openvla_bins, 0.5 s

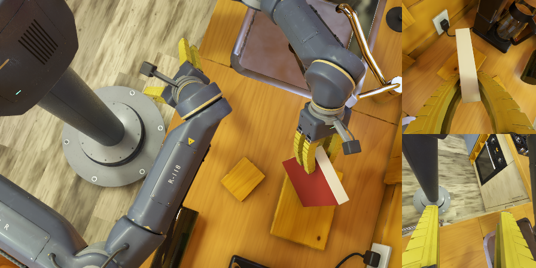R -76 -153 859, -34 -45 82, 60 -78 -18, 110. L 258 64 823, 6 74 67, -91 31 -26, 25. Camera 1002, 2 -18 -98

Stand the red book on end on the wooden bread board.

128 128 128 128 128 128 253 145 169 126 147 157 132 5
